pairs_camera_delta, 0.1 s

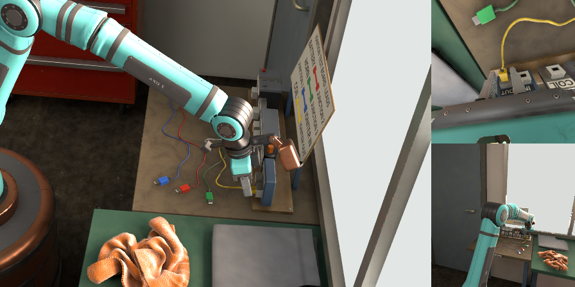R 81 110 1840, 19 75 63, 2 -65 76, 30. Camera 1312, 10 -76 -64

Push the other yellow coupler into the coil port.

position x=+0 y=-4 z=-3 rotation rx=+0.2 ry=-1.2 rz=-0.9
